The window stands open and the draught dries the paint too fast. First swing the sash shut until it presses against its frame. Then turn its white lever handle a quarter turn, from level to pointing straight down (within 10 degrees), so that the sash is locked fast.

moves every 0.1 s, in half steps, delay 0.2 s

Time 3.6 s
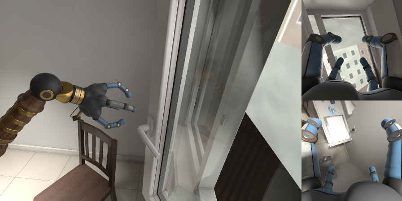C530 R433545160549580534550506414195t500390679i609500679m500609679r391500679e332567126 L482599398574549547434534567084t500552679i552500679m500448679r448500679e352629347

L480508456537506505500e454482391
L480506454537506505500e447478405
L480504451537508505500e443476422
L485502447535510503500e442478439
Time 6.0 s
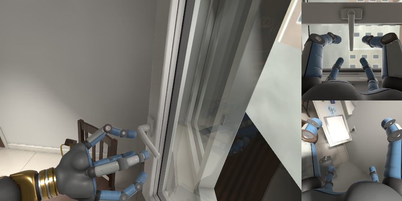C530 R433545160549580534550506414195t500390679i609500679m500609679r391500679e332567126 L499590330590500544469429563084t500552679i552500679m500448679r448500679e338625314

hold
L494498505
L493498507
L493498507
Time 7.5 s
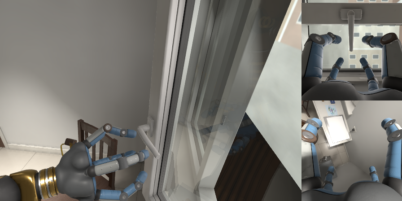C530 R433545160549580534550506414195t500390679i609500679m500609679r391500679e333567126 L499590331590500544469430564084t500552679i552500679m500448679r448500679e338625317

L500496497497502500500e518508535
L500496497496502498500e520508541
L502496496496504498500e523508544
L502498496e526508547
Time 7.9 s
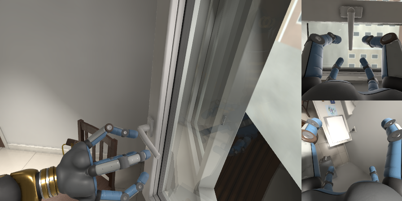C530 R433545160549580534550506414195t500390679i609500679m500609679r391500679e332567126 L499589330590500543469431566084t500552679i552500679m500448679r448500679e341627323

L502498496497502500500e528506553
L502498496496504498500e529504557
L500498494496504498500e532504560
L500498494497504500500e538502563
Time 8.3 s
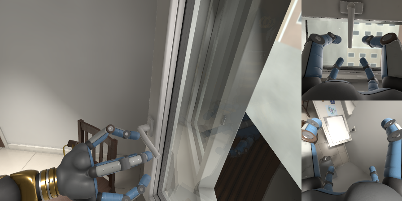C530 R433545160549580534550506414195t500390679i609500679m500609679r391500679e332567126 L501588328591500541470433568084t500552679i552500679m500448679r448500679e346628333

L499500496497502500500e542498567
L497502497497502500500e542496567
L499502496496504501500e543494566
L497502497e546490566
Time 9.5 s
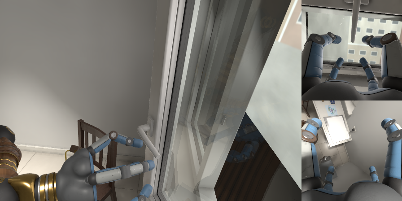C530 R433545160549580534550506414195t500390679i609500679m500609679r391500679e332568126 L502590323593503536474436572084t500552679i552500679m500448679r448500679e372622372

L497502511e549468540
L497500511501498501500e546466537
L496500514501496501500e546466534
L496500514504496502500e544464531
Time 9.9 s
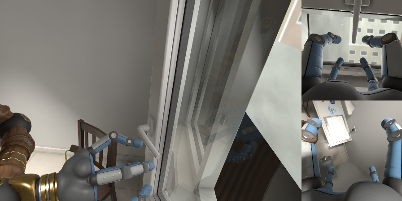C530 R433545160549580534550506414195t500390679i609500679m500609679r391500679e332568126 L502591324593503537474434571084t500552679i552500679m500448679r448500679e382615383

L496500514e541466528
L498498515503496500500e538466525
L496496517504496502500e537468520
L495496515504496502500e533470519
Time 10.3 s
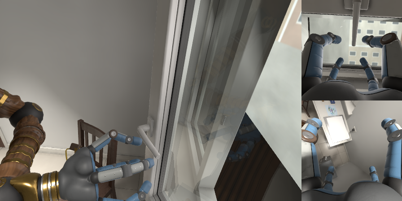C530 R433545160549580534550506414195t500390679i609500679m500609679r391500679e332568126 L502592326592503539473433569084t500552679i552500679m500448679r448500679e391607391

L496496514503496500500e530472516
L498496515e529472514
L496496514501498499500e525476513
L497496511503498500500e521480508
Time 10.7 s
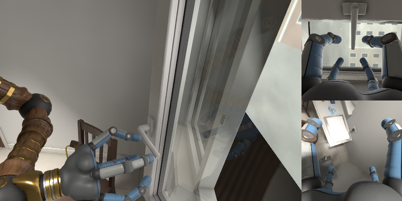C530 R433545160549580534550506414195t500390679i609500679m500609679r391500679e332568126 L501591329591502542471431566084t500552679i552500679m500448679r448500679e397601396

L497496511503496500500e517484504
L497496511e515486502
Le511490503
L497498505
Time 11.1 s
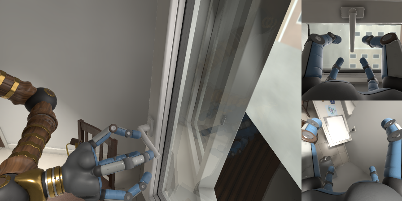C530 R433545160549580534550506414195t500390679i609500679m500609679r391500679e332568126 L501590332590500543470429564084t500552679i552500679m500448679r448500679e401596399

hold
hold
L500498506t500499500i499500500m500501500r501500500
L513498512t500494500i493500500m500507500r507500500
L529498517501498499500t500488500i488500500m500512500r512500500
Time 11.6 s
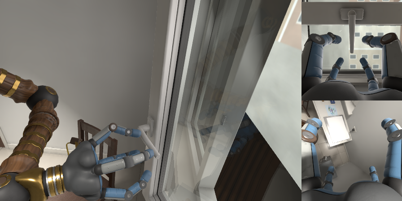C530 R433545160549580534550506414195t500390679i609500679m500609679r391500679e332568126 L501590332590500544469429564084t500552679i552500679m500448679r448500679e403595400

L529498517t500488500i488500500m500512500r512500500
L522498515t500488500i487500500m500513500r513500500
L512498511t500488500i487500500m500513500r513500500
Lt500488500i487500500m500513500r513500500
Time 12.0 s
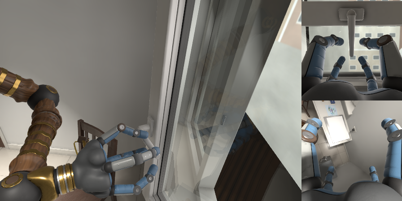C530 R433545160549580534550506414195t500390679i609500679m500609679r391500679e332568126 L506590335589500545468429563063t500541679i542500679m500458679r458500679e404593400

Lt500487499i487500499m500513499r513500499
Lt500487499i486500499m500514499r514500499
Lt500497499i495500498m500505498r505500498
Lt500494495i487501492m500512492r511500493
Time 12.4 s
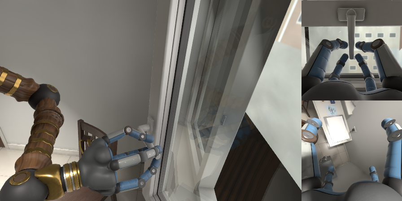C530 R433545160549580534550506414195t500390679i609500679m500609679r391500679e332568126 L508590336589500545468429563033t500526679i527500679m500473679r473500679e404593400

Lt500488492i480501487m499520487r518499488
Lt500488492
Li484504490m496515491r515497491
Li486506492m495514492r513496493
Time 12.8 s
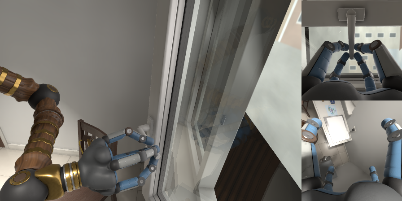C530 R433545160549580534550506414195t500390679i609500679m500609679r391500679e332568126 L508590336589500545468429563023t500522677i522498678m502479677r480502677e404593400

Lt500487493i483507490m495517490r516495491
L496498501t500485491i480507488m494520488r518495489
Lt500486492i482508489m494518489r517494490
Lt500489494i486508492m493514492r512494493
Lt500487492i483509490m493516490r515494491
Lt500489494i486510492m493514493r512493493
L503498506499502499500
L513498515499506499500i486511492m492513493
L531498526500512500500t500486492i483511490m492516490r515493491
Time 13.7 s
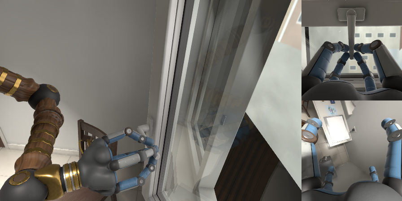C530 R433545160549580534550506414195t500390679i609500679m500609679r391500679e332568126 L508590336589500545468429563020t500521676i519497676m503481676r482503676e404593400

L549498537500518500500t500484491i480511488m492519488r518492489
L566498543500526500500t501482489i477511486m491522486r521492487
L581498548500532500500i477512486
L591498547500534500500t501482489r521491487e502430565
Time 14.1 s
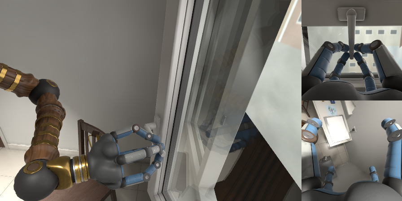C530 R433545160549580534550506414195t500390679i609500679m500609679r391500679e332568126 L514590339593500537473429566020t500521677i519498676m503481676r482503675e402589407

L595496541500534500500t501482489i478513486
L585496532499532501500
L563496522499526501500t501482489i478514486m490521487r521490487
L540496515501518501500
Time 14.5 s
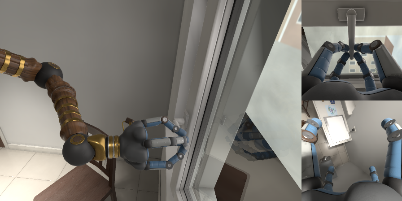C530 R433545160549580534550506414195t500390679i609500679m500609679r391500679e332568126 L531590347598499518487429569019t500521676i519498676m503482675r482503675e402576420

L526496511501512501500
L519496510500508500500t501481488i478515485m489521487
L515496508500506500500
L514496506500506500500t501481488i478516485r521489486
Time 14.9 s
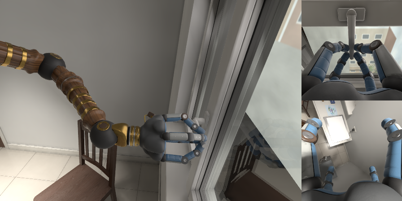C530 R434545160549580534550506414195t500390679i609500679m500609679r391500679e332568126 L546590350600500500500429570019t500521676i519498676m503482676r482503675e404569424

L511496506
L508498506500502500500t501483490i481516488m488518489r518488489
L507498505500502500500t501488493i486514492m487513493r512488493
L505496506500504500500t501485491i484515490m487516491r515488491
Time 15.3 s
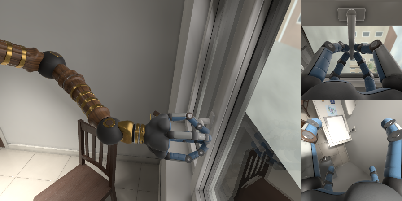C530 R433545160549580534550506414195t500390679i609500679m500609679r391500679e332568126 L549590350600500496503429571019t500520676i519498676m503481676r482502675e404568424

L505496506t501486492i485514491m487514492r514488492
L507498505499502499500t501487493i486514492m486513492r513488493
L507498505499502499500t501485491i483515489m486517489r516488490
L504498504500502500500t501483490i481515488m486519488r519488489
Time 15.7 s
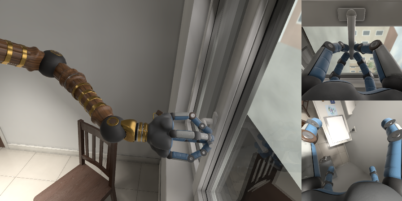C530 R433545160549580534550506414195t500390679i609500679m500609679r391500679e332568126 L551590351600500493505429570020t500521676i519498676m502481676r482502676e405567424

Lt501481488i478516485m487522485r522488486
L504498504t501481488m486522486
Lt501482488i478517486
L504498504t501482489r521487486
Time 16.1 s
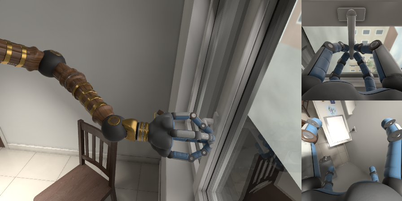C530 R433545160549580534550506414195t500390679i609500679m500609679r391500679e332568126 L551590351600500492506429570020t500520676i519497676m502481676r482502676e405567424

L503502503504498499500t501482489i479518486e512492495
L500510503513496499500t502482489m485522486
L499520501521496497500t502482488r521486486
L499532501528498499500t502482489m487521487
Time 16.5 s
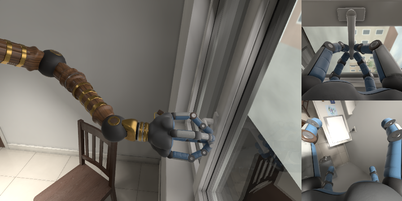C530 R433545160549580534550506414195t500390679i609500679m500609679r391500679e332568126 L551590351600500492505428569019t500520676i519497676m502481676r482502676e405566424

L497542505533500500500t501481488m488519487r523482485
L499550511534500502500t500482489i478501485m502520486r525493484
L501556516535498503500
L500556521535498503500
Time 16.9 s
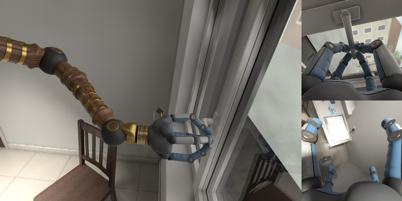C530 R433545160549580534550506414195t500390679i609500679m500609679r391500679e332568126 L551591351600498494501416554018t500524677i515499674m495486674r479509676e408563424

L503556527532498503500i485503490m502514490
R502496509 L502554533532498503500
R502496509 L501550540532498503500e510480502
L502548544532498503500e513476502
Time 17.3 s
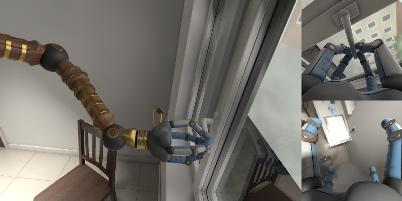C530 R433545159549580534550506414195t500390679i609500679m500609679r391500679e333568126 L551597352600497493499405530016t500525678i511497672m498490671r479513676e411560423

L503544548532496503500
R499496511 L504542553532496503500
L504538558531496502500
L505536563531494502500
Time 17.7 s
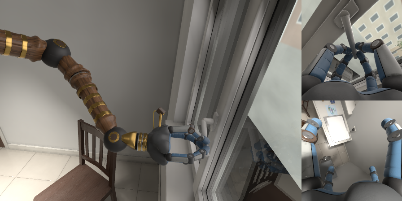C530 R433545159549580534550506414195t500390679i609500679m500609679r391500679e333567125 L551603354600498492498400504016t500525678i511497672m498489672r480513676e414556423

L505532565531494502500
L506528570531494502500
L506524573531494502500
L506518575530492500500
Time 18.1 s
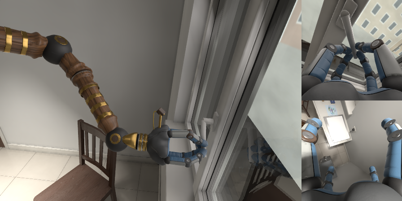C530 R433545159549580534550506414195t500390679i609500679m500609679r391500679e333567125 L552607359600498491496402478016t500525678i510497672m498489672r480513675e415552423

R499496511 L507514577530492500500
L507510580531492499500
L507506580530492497500e491498508
L508500581530492497500e482510513
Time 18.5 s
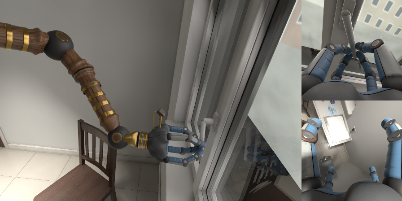C530 R433545159549580534550506414195t500390679i609500679m500609679r391500679e333567125 L552611363600499491495410457017t500525678i511497672m498489672r481513675e417547424

L508496581530492497500e481510515
L508492581529492496500e488500511
L508488578526492496500e494490508
L509484573523492496500e495490507
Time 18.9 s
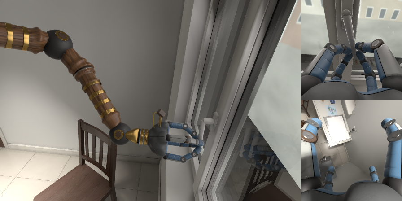C530 R433545159549580534550506414195t500390679i609500679m500609679r391500679e333567125 L552613370600501490494426433017t500526678i511497672m498489672r482512674e414548426

L509482567519492497500e491500508
L508482563513492496500e488506508
L508482557504492496500e493506504
L508482557
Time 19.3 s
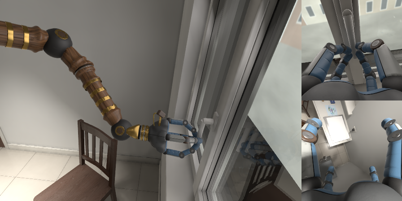C530 R434545159549580534550506414195t500390679i609500679m500609679r391500679e332567126 L553613375599501490493442419017t500526678i511498672m499489672r483512674e413547428

hold
hold
L503486540485490498500t500483492i489502493m501511493r517495491
L500490524475490499500t500494498i496501498m500504498r506496498
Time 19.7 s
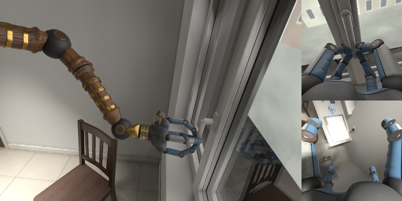C530 R433545159549580534550506414195t500390679i609500679m500609679r391500679e332567126 L553613376599501490492446417017t500526678i510497672m498489672r483513674e412548428

L497494508472492498500t500501500i500500499m499500500r499500501
R494496505 L490496498472494498500t500501499i501500499m499499499r497500500
R492498500 L478496496480496499500t500500498i502499499m499499499r496500500
L459496496t500499498i502499500m500498499r496500500
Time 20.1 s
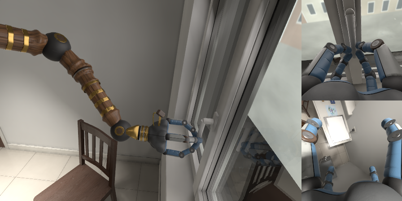C530 R434545161549580534550506414195t500390679i609500679m500609679r391500679e333567126 L552613376600501492494436424021t500528679i512498673m499488673r484513674e410551428

L439498495t500503499i509499502m500491502r492498502
L424500496t500511501i520501505m501481505r485493504
L412500501t500515501i526502506m502474506r479490504
R499498501 L406500506t500514501i524502505m502476505r480491503
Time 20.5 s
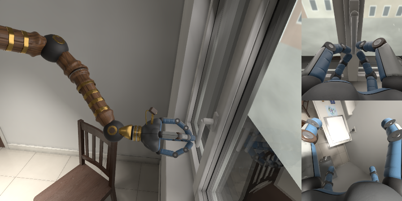C530 R433545161549580534550506414195t500390679i609500679m500609679r391500679e332568126 L546613376600500494496430429023t500529678i514498672m498486672r480513674e405553432

R498498504 L409500509t500508500i516501502m501484502r486494501
R500498506 L419502511t500503500m500491501e457492527
R501498507 L437500511i504500500r497498500e468492521
L459500508
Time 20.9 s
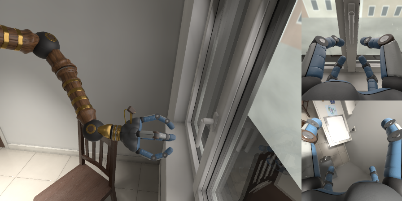C530 R433545159549580534550506414195t500390679i609500679m500609679r391500679e332568126 L525613375600500494496429429070t500547679i543500679m500457678r456502678e393553439

L479500503
L492500500
hold
hold
